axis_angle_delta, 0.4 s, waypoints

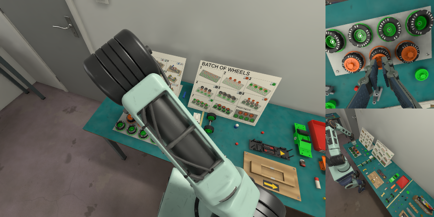R 335 420 78, -1 1 -100, -7 100 1, 12. Base. Camera -13 160 766, 53 20 -82, 35 -94 0

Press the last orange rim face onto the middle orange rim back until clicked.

position: 0.1 0.0 -1.4; rotation: 0.91 -0.42 -0.05 0.1; gripper: 0.7
base: 0.0 0.0 0.0
